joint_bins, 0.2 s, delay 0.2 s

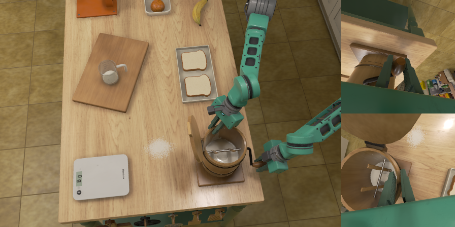R joints -26 -36 46 90 8 -93 69, 427 -117 174, 48 -13 -87, -26 -96 0, 14. L joints -14 -32 33 86 35 -80 -10, 392 87 68, 29 -28 -92, 70 71 1, 26. Torso joints 557. Base. Camera 905 112 1402, -32 -29 -90, -64 76 -2

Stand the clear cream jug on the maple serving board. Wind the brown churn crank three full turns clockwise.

128 128 128 128 128 128 128 17 119 116 140 144 131 111 147 38 128 128 128 128
